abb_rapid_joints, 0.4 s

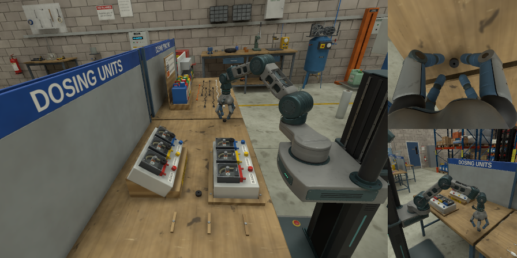R joints 82 -30 46 74 0 60 8, 377 -543 52, 0 0 -100, 50 -87 0, 53, tips 0 -36 157, 37 0 157, 0 36 157, -37 0 157. Torso joints 577. Base. Camera 473 723 612, 9 -88 -46, -100 -8 -5
MoveAbsJ [82.4,-30.2,45.9,74.1,-0.3,60.0,8.3], vmax, fine, tool0;
g_MoveTo 53.5;
Set_thumb [0.0,-36.3,157.4];
Set_index [36.8,0.0,157.2];
Set_middle [0.0,36.1,157.0];
Set_ring [-36.7,0.0,157.2];
Set_torso [577.0];
Set_base [0.0,0.0,0.0];

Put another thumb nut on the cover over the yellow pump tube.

MoveAbsJ [81.7,-29.5,49.3,73.7,-0.3,57.0,8.3], vmax, fine, tool0;
g_MoveTo 40.7;
Set_thumb [0.0,-27.9,157.5];
Set_index [30.4,0.0,157.2];
Set_middle [0.0,29.8,157.0];
Set_ring [-30.3,0.0,157.2];
